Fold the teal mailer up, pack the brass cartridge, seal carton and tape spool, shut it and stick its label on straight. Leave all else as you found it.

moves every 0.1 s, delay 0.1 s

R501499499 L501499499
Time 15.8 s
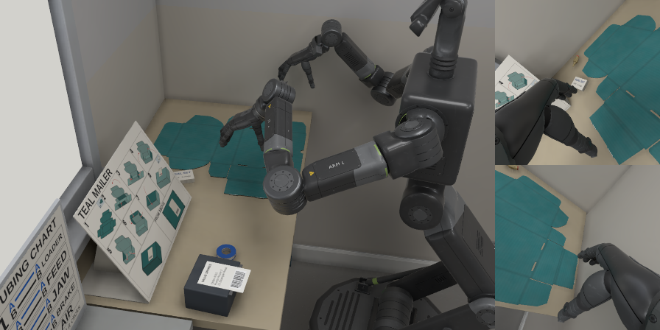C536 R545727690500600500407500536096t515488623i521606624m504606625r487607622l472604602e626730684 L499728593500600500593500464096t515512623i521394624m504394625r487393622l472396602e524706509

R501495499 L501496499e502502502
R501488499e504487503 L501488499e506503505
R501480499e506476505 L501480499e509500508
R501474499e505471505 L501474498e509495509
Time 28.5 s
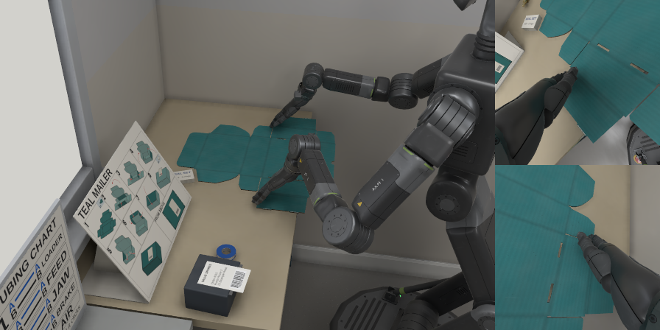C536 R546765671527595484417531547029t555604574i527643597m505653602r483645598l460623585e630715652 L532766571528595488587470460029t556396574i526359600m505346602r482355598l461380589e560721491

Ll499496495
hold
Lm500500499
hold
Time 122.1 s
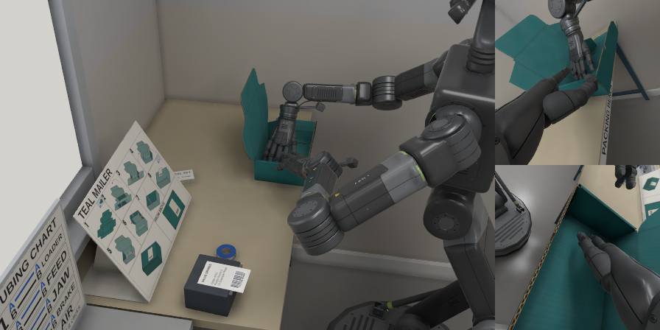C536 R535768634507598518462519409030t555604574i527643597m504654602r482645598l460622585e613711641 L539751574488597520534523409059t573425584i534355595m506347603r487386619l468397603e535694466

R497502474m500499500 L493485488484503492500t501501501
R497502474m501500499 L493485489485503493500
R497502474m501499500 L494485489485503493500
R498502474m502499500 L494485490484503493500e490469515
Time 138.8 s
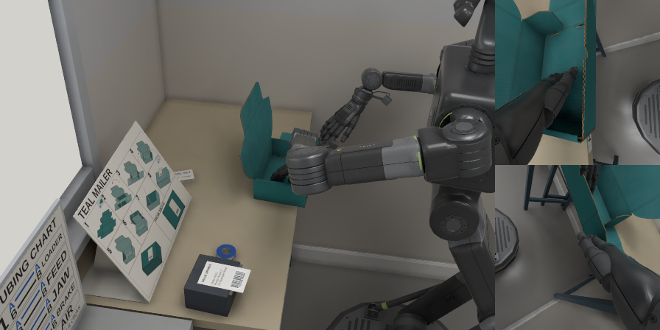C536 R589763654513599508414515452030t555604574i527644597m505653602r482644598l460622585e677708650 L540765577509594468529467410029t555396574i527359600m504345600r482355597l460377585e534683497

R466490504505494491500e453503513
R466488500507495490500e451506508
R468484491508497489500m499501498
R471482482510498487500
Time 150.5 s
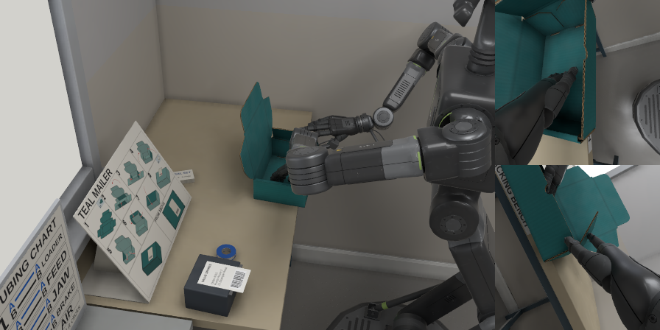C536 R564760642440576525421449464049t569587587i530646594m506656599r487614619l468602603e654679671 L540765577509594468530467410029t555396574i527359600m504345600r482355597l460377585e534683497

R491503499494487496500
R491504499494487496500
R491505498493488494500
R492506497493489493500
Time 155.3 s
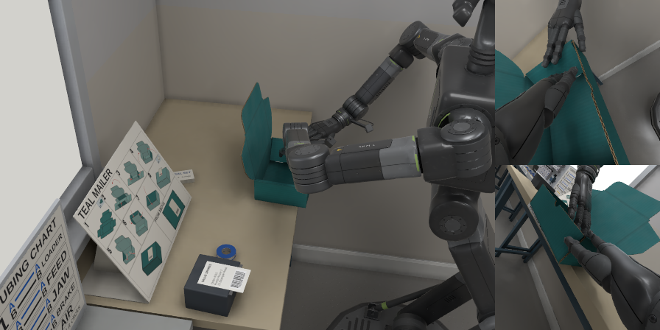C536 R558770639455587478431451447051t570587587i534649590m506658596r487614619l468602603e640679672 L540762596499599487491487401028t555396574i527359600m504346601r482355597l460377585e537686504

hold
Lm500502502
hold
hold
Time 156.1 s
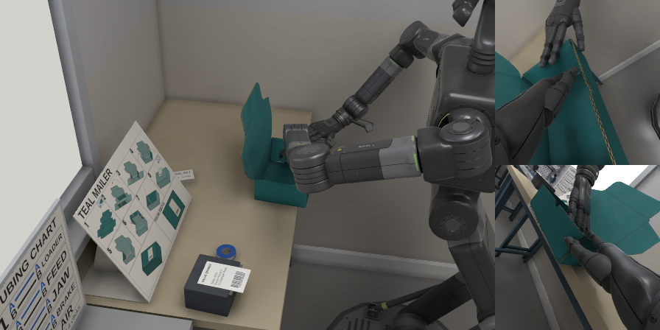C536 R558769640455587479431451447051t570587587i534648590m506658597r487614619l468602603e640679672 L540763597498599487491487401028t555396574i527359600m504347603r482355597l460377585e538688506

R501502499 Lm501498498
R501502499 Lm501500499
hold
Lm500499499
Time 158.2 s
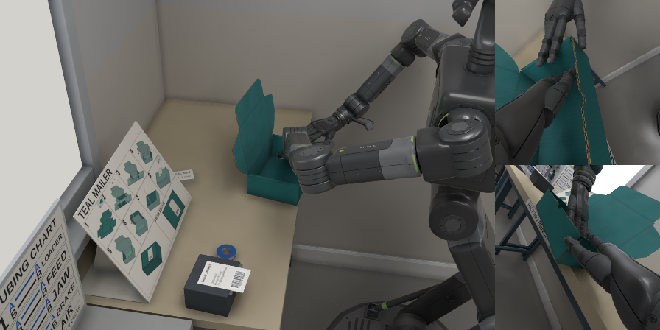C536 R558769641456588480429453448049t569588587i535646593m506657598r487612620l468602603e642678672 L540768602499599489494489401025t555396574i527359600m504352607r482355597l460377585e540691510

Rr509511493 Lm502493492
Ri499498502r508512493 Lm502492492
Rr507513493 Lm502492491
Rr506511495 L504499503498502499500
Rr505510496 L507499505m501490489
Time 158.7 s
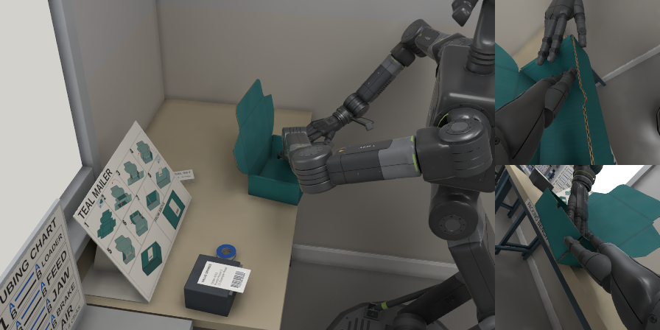C536 R558769641456588481429453448049t570587587i535646593m506657598r488613619l468602603e642677672 L539768602499599489494489401026t555396574i527359600m505351606r482355597l460377585e540691510

Rr504508497 L508499508498502500500
R499501493 L507499511m503489487
R499501493i501499501r504510496 L507498513
Rr505511495 L507498514m505486482e508504516
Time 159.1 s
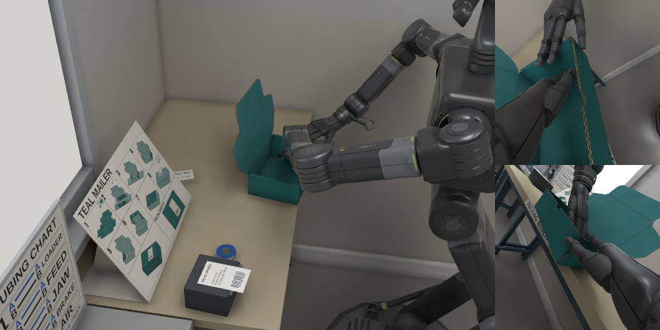C536 R558768641456588481429453448048t569587587i533645595m506656599r486611620l468602603e642677672 L540767603499599488494488401025t555396574i527359600m502353608r482355597l460377585e541691512

Rr506513494 L508498514i500498497m506484480e509506516
R498501489r508515493 Lm507484480
Rr510516492 Lm507484479
L500499499500500500500i501496495m508483477
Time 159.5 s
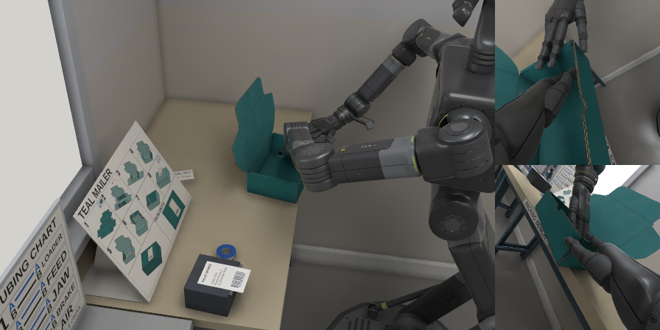C536 R558768642455587481428452449048t569588587i533645595m506656599r485610621l468602603e643677672 L541767606499599487494487401024t555396574i526360601m502353608r482355597l460377585e543693514

Li501497496m509483477
Lm507483477
R499500489i501499501r510515492
Lm504485478
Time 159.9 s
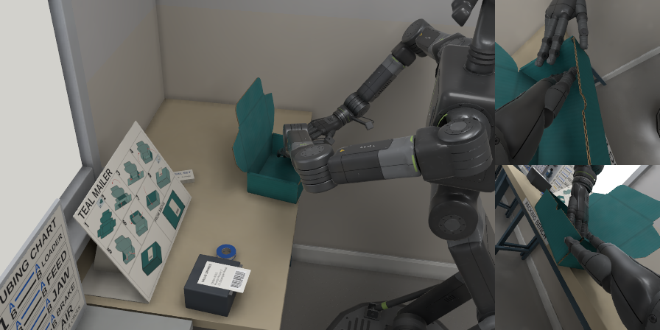C536 R558768642456588481428453449048t569588587i534646594m506656599r486611620l468602603e643677672 L540767605499599487496487401027t555396574i527359600m506349604r482355597l460377585e542693513

Lm503486478
L506495508m503486478
R499500489 L509493513501504499500m503486478e508506511
L511492515501505499500m502485476e509508513
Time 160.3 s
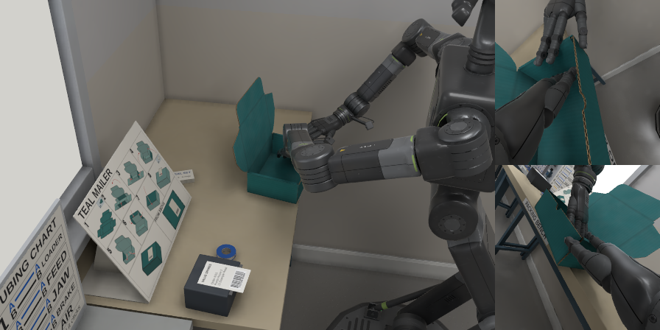C536 R558768642456588481428453449049t569588587i534646594m506657598r486611620l468602603e643677672 L540768605499599486496486401027t555396574i527359600m506347603r482355597l460377585e542693513

L509493512m503484474e507505510
L506494507502503500500m504488482e503501505
R499500489 Lm505488480
Rr509514493 Lm506488481
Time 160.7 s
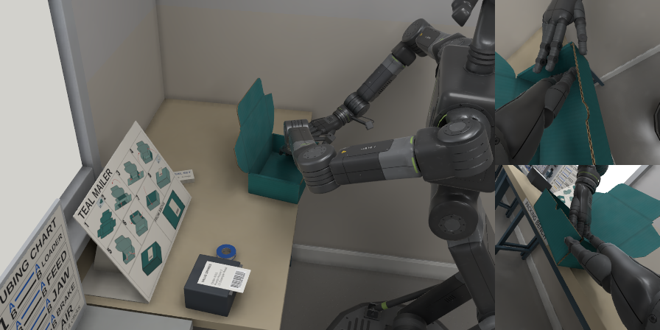C536 R558768642456588481428453449049t569588587i534646594m506657598r487612620l468602603e643677672 L542767607499599485494485401028t555396574i527359600m502347602r482355597l460377585e544695515

R499502489 L505495505m507487479
R499506489r509513493
R499509489
R499512489 Lm508487479
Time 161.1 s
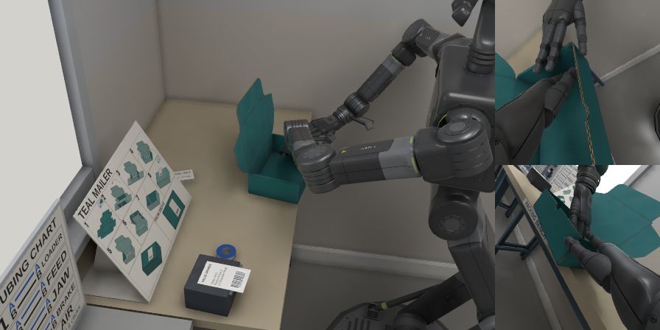C536 R558768642455587481428452449049t569588587i534646593m506657598r487612619l468602603e643678672 L542767607499599485494485401027t555396574i527359600m502347603r482355597l460377585e544695515

R500514489 Lm508487478
R500515489i501497505r500500502 Lm509486478
R500515490r500496503
R500516490r500494504 Lm510486476
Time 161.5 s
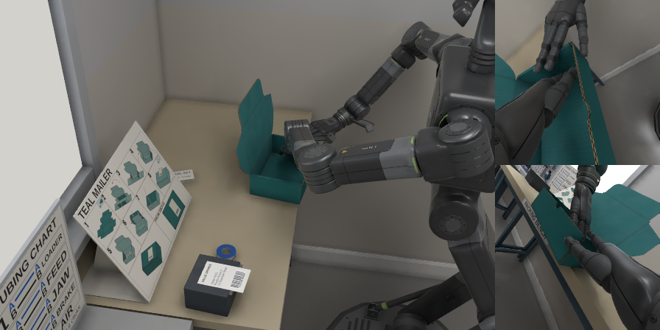C536 R558770642453586480430449450051t569588587i533649589m506658596r486613619l468602603e642679672 L542767607499599485494485401027t555396574i527359600m502347603r482355597l460377585e544695516

R501516491r503499502 Lm510487478
R500498500501501500500r505504499 L500499500500500500500m510487479
R500497500501501499500r507511495 L500499499m510487479
Ri500496505r509511494 Lm506490483
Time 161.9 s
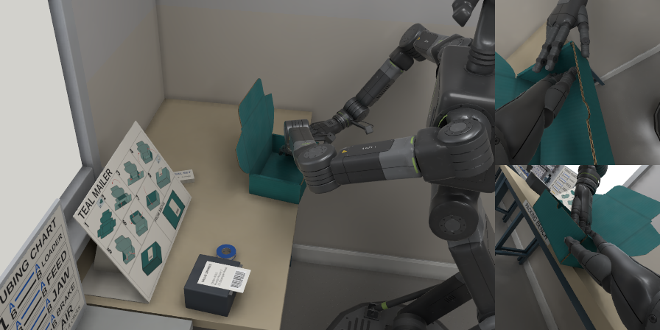C536 R558770642451584478431447451051t569588587i534648590m505659595r486606623l468602603e641681671 L541767607499599484495484401029t555396574i527359600m507344596r482355597l460377585e544695516

Lm505494489
Ri498498503m499499501r508512494 Lm504494490
R500502492502497498500r507515493 Lm503495492
R502507487504495497500m498499502r506516493
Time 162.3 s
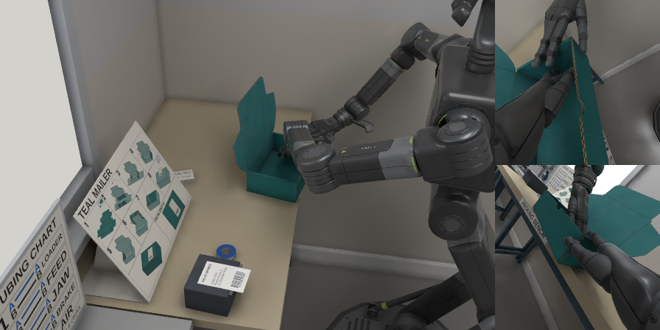C536 R557770643452585479429448452049t569588587i535646593m507658596r488607622l468602603e642680671 L541768606499599484496484401031t555396574i527359600m509340591r482355597l460377585e544695515

R503512483504494496500 Lm502496493
R503514484503495496500i501497504m501499502r506516493 Lm501495493
R502515486r508516492 Lm501495493
R499499499500500500500r510516492 L499500499500500500500m500494491
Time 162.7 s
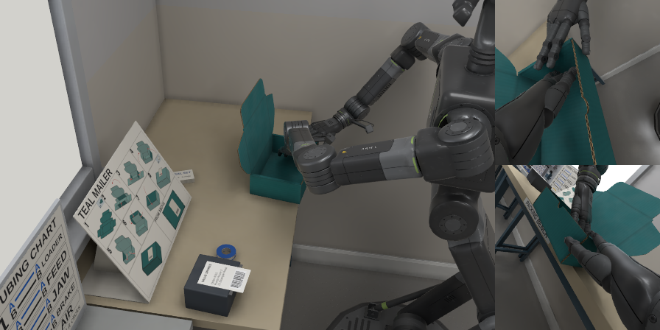C536 R558771642453586480429450450052t569588587i531649589m504660593r486611620l468602603e642680671 L541767606499599485496485401030t555396574i527359600m507343596r482355597l460377585e544695515

Lm500495492
Ri500496506m499497504r508514492 Lm499497497
Rr503507495 L501497502m498499499
Rm498499501r499503497 Lm498499500
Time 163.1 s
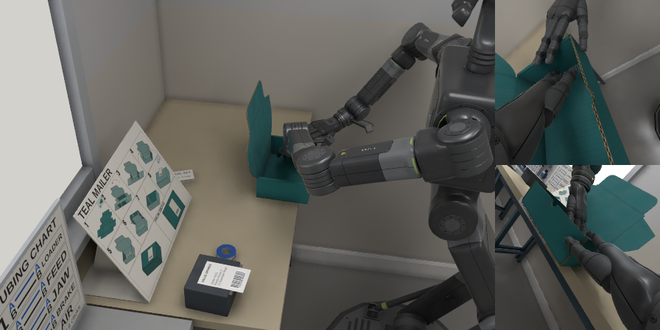C536 R558770643452585479429449452050t569588587i534647591m507658596r490618618l468602603e642680671 L540768605499599485496485401030t555396574i527359600m507341595r482355597l460377585e544695514

R501504494r497500499 Lm498499499
R502509490503495497500r495497501 Lm498498498
R503515487504493496500m501501499r494494503 Lm498499498
R500499500500501500500i504496504m503500500r497492505 L500499499500500500500
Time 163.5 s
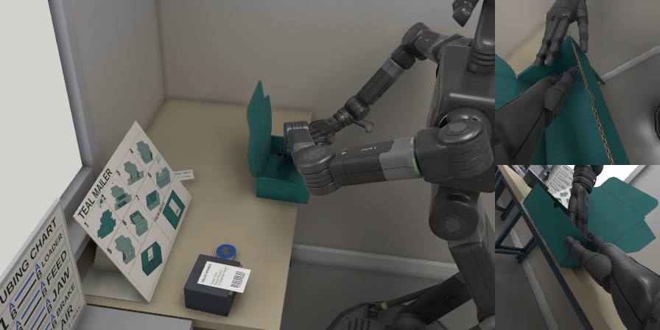C536 R558770642453585478430449451050t569588587i531648592m503658597r486616617l468602603e642680671 L541767606499599485496485401030t555396574i527359600m506343597r482355597l460377585e544695514

Ri505495506r502494504 Lm498499498
Rr504499501 Lm499500500
Rr503503498 L500499499m500500499
Rr502504498 Lm501500499
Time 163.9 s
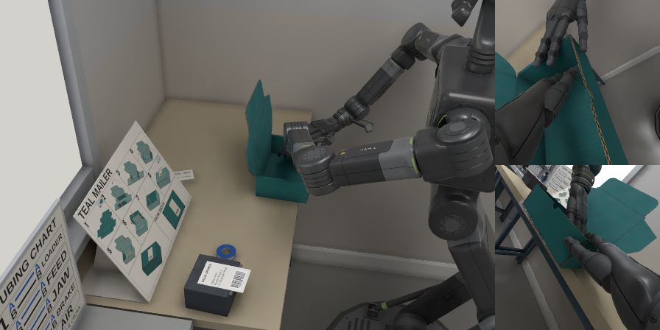C536 R557770643452585478429448452048t569588587i534645595m506657597r485609622l468602603e642680671 L540767606499599485496485401029t555396574i527359600m504345600r482355597l460377585e544695514

R501501498r501503498
R502508493503497498500r501502499 Lm500499498
R503515488505494496500r501503499 Lm500499498
R503515489r502504499 L500499499m500499498
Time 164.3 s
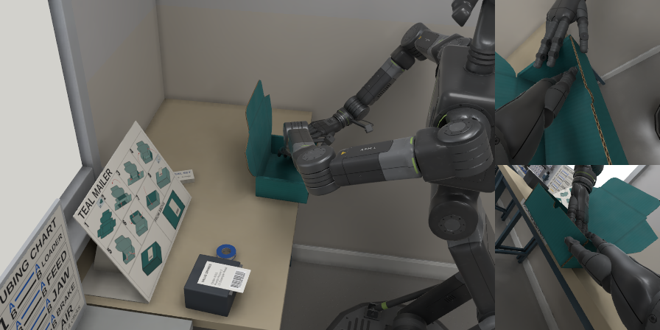C536 R557770642453586479430449450049t569588587i534646592m506658597r486613619l468602603e642680671 L541767606499599485496485401027t555396574i527359600m504348604r482355597l460377585e544695514

R500498501500501500500r504504499 Lm500497497
Rr506503499 Lm500497496
R498499501501501500500r504500500 Lm500497495
Rr500497500 Lm500498497
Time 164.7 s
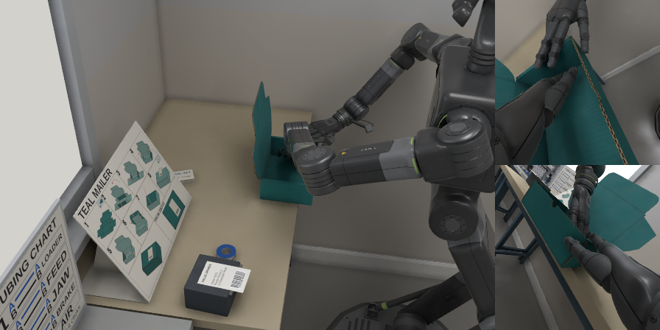C536 R557770642453585478430449450049t569588587i534646593m506658596r489617619l468602603e642680671 L541767606499599485496485401027t555396574i527359600m504349605r482355597l460377585e544695514

Rr497496500 Lm500497496
R502503497501499499500r496496501 Lm500496495
R503511494503498497500r498500500 Lm500496496
R505516492504497496500 Lm500497497
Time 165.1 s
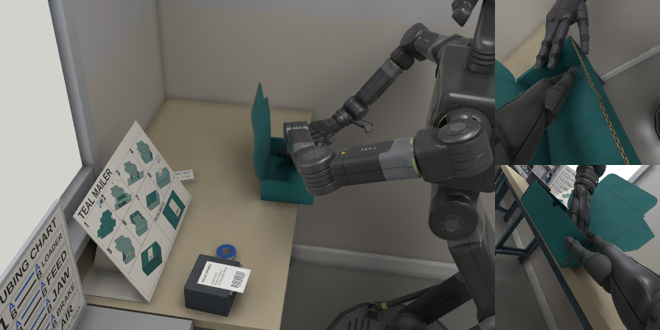C536 R557770641453585478431449449049t569588587i534646593m506658597r487612619l468602603e641680671 L540767606499599485496485401026t555396574i527359600m504349606r482355597l460377585e544695514

Lm500498497
R499499500500500500500r501501500 Lm500498497
Rr502502500 Lm500497496
Rm500497504 Lm500496494
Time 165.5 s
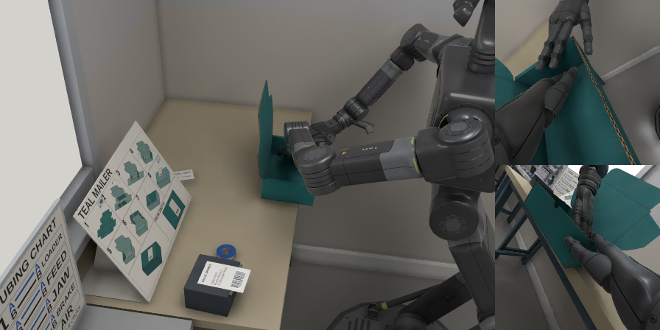C536 R558770641453585476432448449051t569588587i533647591m505660594r486613619l468602603e641681671 L541767606499599485496485401027t555396574i527359600m504349605r482355597l460377585e544695514

Rm500499501r500500501 Lm500496495
Rr500501500 Lm500497496
R501502498502500499500r499501499 Lm500497496
R502508496503500498500 L500499499m500497495
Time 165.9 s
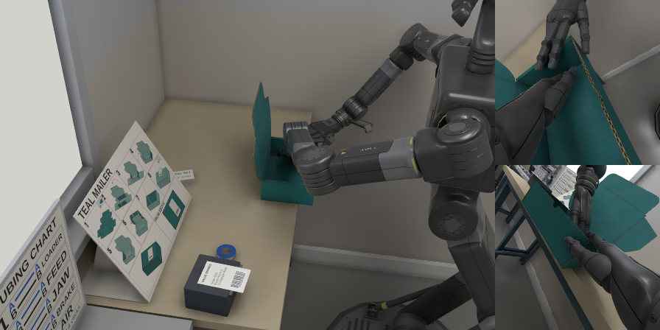C536 R557770641453585477431449449049t569588587i534646593m506657597r487614620l468602603e641681671 L540767606499599485496485401027t555396574i527359600m504349605r482355597l460377585e544695514

R504514494504499496500r500501498 Lm501497494
R505515494504499496500r501501499 Lm501496494
Rr502500500 Lm501497494
Rr504500501 Lm501497495
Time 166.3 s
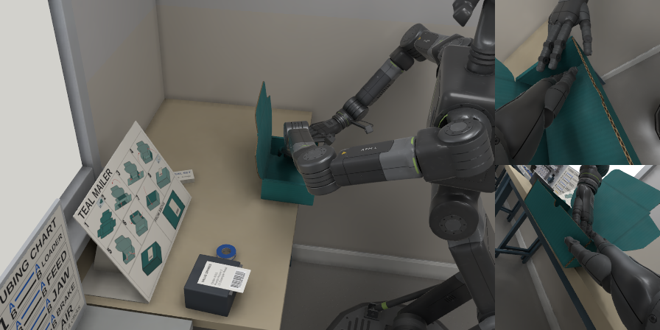C536 R558771640454586478431450448052t569588587i533649588m505659594r485615618l468602603e641681671 L541767606499599485496485401027t555396574i527359600m504348603r482355597l460377585e544695514

Rr506498502 Lm501497495
Rr507497503 Lm501495493
R502508497r508497502 L499499499m501494493
R502504498504499497500 L499498498m501497498
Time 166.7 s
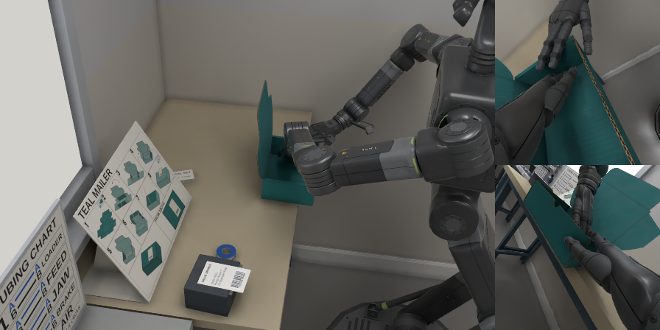C536 R558771641453586478431449449052t569588587i534649588m506660593r487613621l468602603e641681671 L541767605499599485496485401028t555396574i527359600m504347600r482355597l460377585e544695514

R501500499503499497500r507501498 L498498497
R500496501502499498500r504506495 L498497497m500499500
R500493502501499499500m499498503r500506496 L499498496
R500491502500500500500m500499501r495507495 L499498495
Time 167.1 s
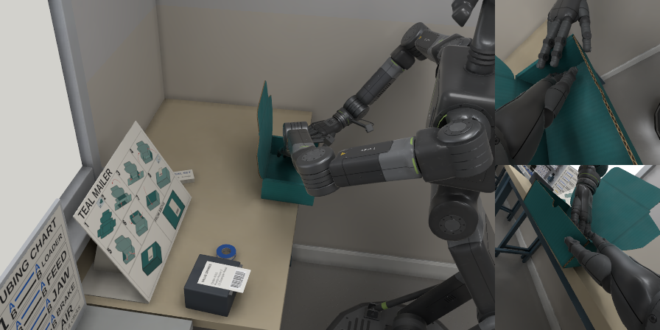C536 R558770641455586478430451448049t569588587i535646593m506658596r492610621l468602603e642680671 L540767605499599485496485401029t555396574i527359600m505345599r482355597l460377585e543695513

R500489503r490507496 L499499495m499500501
R501487503500500501500r495501500 L500498495m499502502
R503483504r500497503 L502494488499496500500
R505479505 L504489479497492500500m500501501
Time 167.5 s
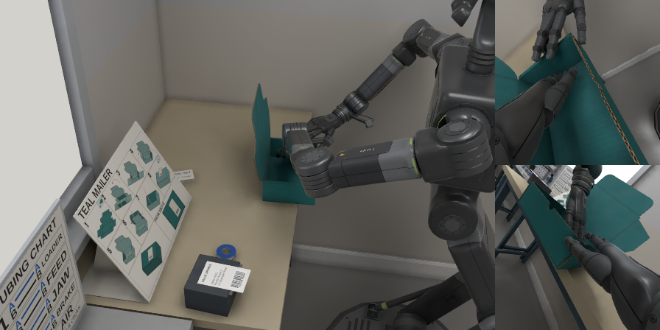C536 R558766643454586478431450448048t569588587i535644596m506657597r484619616l468602603e644677672 L539767603499599485496485401028t555396574i527359600m504346601r482355597l460377585e543695511

R507476506r502497502 L504486473495489500500
R507476506500500499500 L505484471492487499500
R504479509503500494500 L505484473490486498500
R501481514506500488500 L504485475489486498500
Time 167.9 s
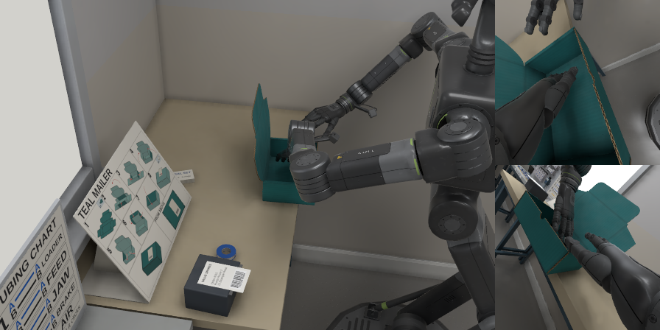C536 R560757646455586478430450448048t569588587i535644596m506657597r486614619l468602603e650671673 L541761593502598478511478403028t555396574i527359600m504346601r482355597l460377585e539692503

R498481518508500485500 L503485477488486497500
R497481517509501485500 L502485479488487497500e495486501
R497481516509501485500 L501490486492492498500
R496480516508501484500 L501496494497497499500
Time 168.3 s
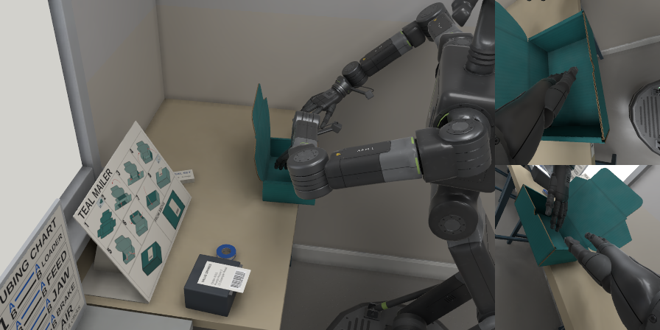C536 R561750653472595488423471444048t569588587i535644596m506657597r487614619l468602603e652663674 L543755583512593464529462412028t555396574i527359600m504347602r482355597l460377585e536687501

R495479516508501483500e488482501
R495479516509502484500
R495480514509502484500
R494480514509502484500e478486499
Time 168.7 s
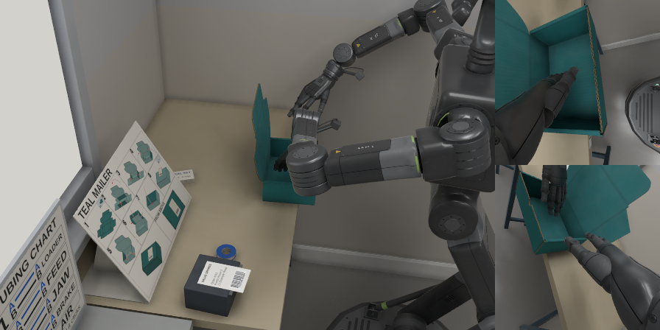C536 R560742661495600501418496443048t569588587i535644596m506657597r487614619l468602603e647656674 L543754581514591462531459414028t555396574i527359600m504347602r482355597l460377585e536686501

R492480513509502484500e476489498
R493481511508502485500e474489497
R495486507505501490500e482491497
R498494502502501496500e492498499
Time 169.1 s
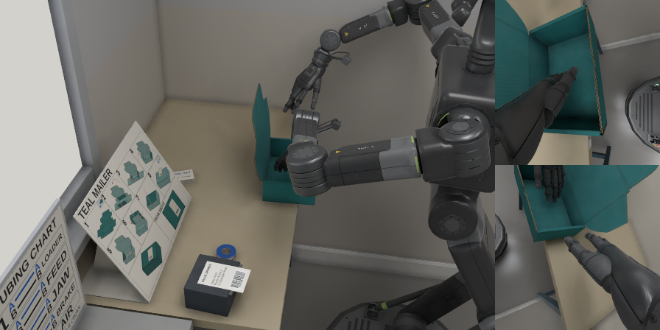C536 R557734668518597513418522447048t569588587i535644596m506657597r487614619l468602603e637650673 L543754581514591462531459414028t555396574i527359600m504347602r482355597l460377585e536686501

R501498499
hold
hold
hold
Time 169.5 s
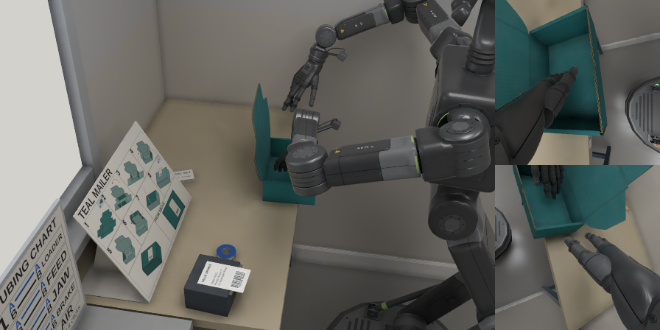C536 R557732669522596514419526448048t569588587i535644596m506657597r487614619l468602603e635649673 L543754582514591462531459414028t555396574i527359600m504347602r482355597l460377585e536686501

R501498498
R501498497 L499499498
hold
hold
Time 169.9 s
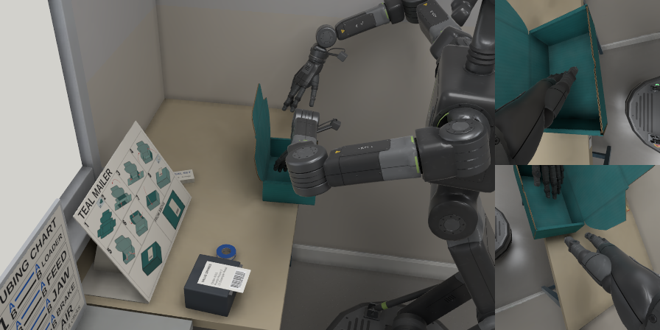C536 R557732668522596514419526448048t569588587i535644596m506657597r487614619l468602603e636649673 L543754581514591462531459414028t555396574i527359600m504347602r482355597l460377585e536686501

R501498499
hold
Ri500499502m500500501
Rt498504497i498500501r500502499l500501499
Rt495509493i495500500m499498503r499510495l499505497
Rt491512490i493501499m498497504r497521488l497509494
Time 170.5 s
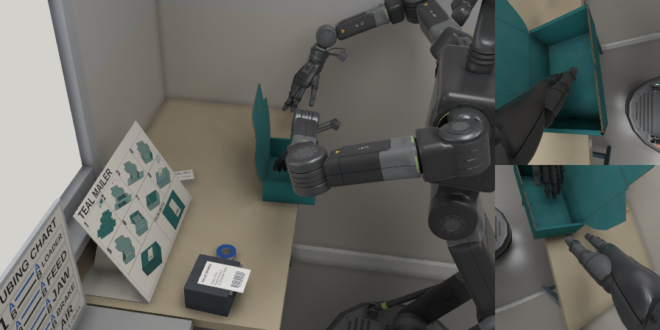C536 R557732668522597514419526448045t568590585i533644597m506657597r487615619l468601604e636649673 L543754581514591462531459414028t555396574i527359600m504347602r482355597l460377585e536686501

Rt492510491i494500499m498497504r497523484l494515488
Rt491508495i497500500m499498502r497519484l494515487
Ri499500500r498510491l496512488
Ri500500499r499505495l498506493
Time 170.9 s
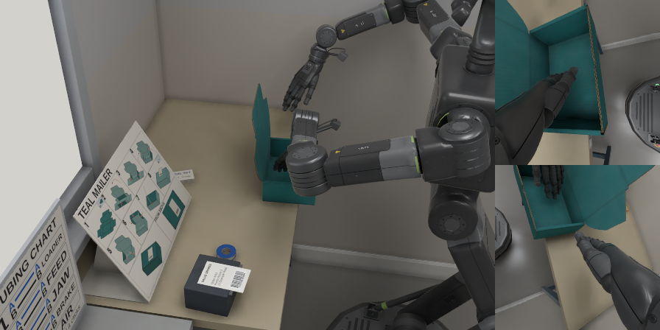C536 R557732668522597514419526448029t558603575i526641601m504653602r483642600l462617592e636649673 L543754581514591462531459414028t555396574i527359600m504347602r482355597l460377585e536686501

Ri500500499l499503496
R494498501501499499500i500500499 L503502499499498500500
R480498507501498498500i501505494e477505497 L508508498497494499500
R468498511502497498500e466510495 L509514498497493499500
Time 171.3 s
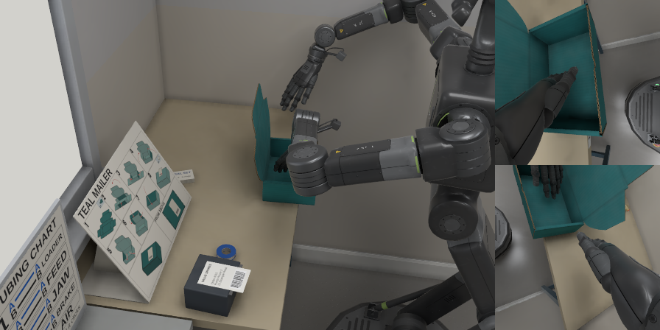C536 R555732669523596515420527447027t555604575i526638604m504654602r482645597l461619590e634649673 L544755581515591461533458415028t555396574i527359600m504347602r482355597l460377585e536686501

R465499512502497497500e460511492 L505515499499495499500
R471498509501497498500i500503496e467506491 L502514497
R486498503 L504517492500500500500
Ri499500500 L502516491
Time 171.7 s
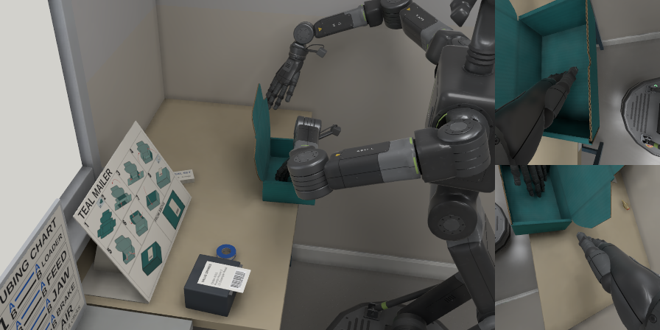C536 R542732674526595517423531444028t555604575i527641600m504654602r482645597l461619590e619652670 L545762581518590461538457418028t555396574i527359600m505346601r482355597l460377585e537690503

L494513493
L484509498m500502503
Ri501500499 L478508501m498503504
L477507501m496504505
